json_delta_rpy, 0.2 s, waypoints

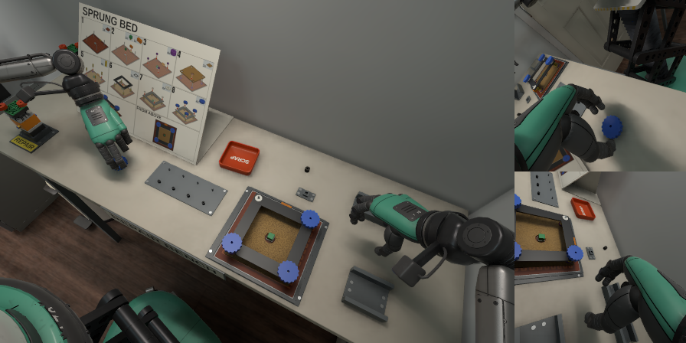R 561 -265 107, 0 0 -100, 44 90 0, 54, tips 15 12 124, 24 81 125, 6 81 125, -10 40 66, -21 40 60. L 354 320 42, 1 0 -100, 28 96 1, 54, tips 15 -12 124, 23 -81 125, 6 -81 125, -10 -40 65, -21 -39 60. Base. Camera 257 -211 603, 45 34 -83, 65 -76 4

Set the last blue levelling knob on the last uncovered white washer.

{"right": {"position": {"x": 0.1, "y": -0.1, "z": -0.1}, "grip": 0.57, "thumb": {"thumb_x": 0.1, "thumb_y": -0.7, "thumb_z": -0.1}, "index": {"index_x": 0.0, "index_y": 0.2, "index_z": 0.0}, "middle": {"middle_x": -0.1, "middle_y": -0.3, "middle_z": 0.0}, "ring": {"ring_x": -0.1, "ring_y": -0.1, "ring_z": -0.1}, "little": {"little_x": -0.6, "little_y": 0.1, "little_z": -0.6}}, "left": {"position": {"x": 0.1, "y": -0.9, "z": -7.0}, "rotation": {"roll": 0.0, "pitch": 0.3, "yaw": 0.2}, "grip": 0.57, "thumb": {"thumb_x": 0.1, "thumb_y": -0.1, "thumb_z": 0.0}, "middle": {"middle_x": 0.0, "middle_y": 0.5, "middle_z": -0.1}, "ring": {"ring_x": 0.0, "ring_y": 0.0, "ring_z": -0.4}, "little": {"little_x": 0.2, "little_y": 0.0, "little_z": -0.3}}, "base": {"forward": 0.0, "left": -0.1, "turn_left": 0.0}}
